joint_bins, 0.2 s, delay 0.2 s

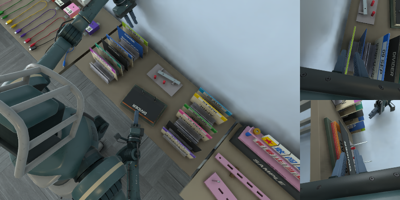R joints -20 41 -35 130 -32 -9 145, 339 -63 815, 74 66 -13, 15 3 99, 20. L joints 77 26 -33 35 70 -101 94, 642 285 947, 10 -50 -86, -99 -4 -10, 20. Torso joints 326. Base. Camera 176 -271 1807, 25 21 -95, 72 -70 4

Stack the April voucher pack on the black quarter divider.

164 152 103 145 160 88 138 47 128 128 128 128 128 128 128 46 127 128 128 128
